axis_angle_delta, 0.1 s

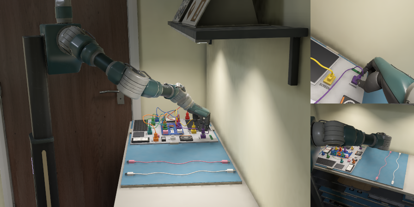R 611 -274 66, 12 5 -99, 93 -37 9, 3, tips 14 35 124, 16 62 126, 7 45 63, -10 42 57, -22 42 52. Camera -222 -1780 593, 36 91 -23, 93 -37 -3

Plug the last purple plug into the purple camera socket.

position: -0.1 0.0 -0.2; rotation: -0.14 -0.52 -0.84 1.2; gripper: 0.0; thumb: 0.1 0.8 -0.2; index: 0.1 -0.8 -0.2; middle: 0.0 0.0 0.0; ring: 0.0 0.0 0.0; little: 0.0 0.0 0.0
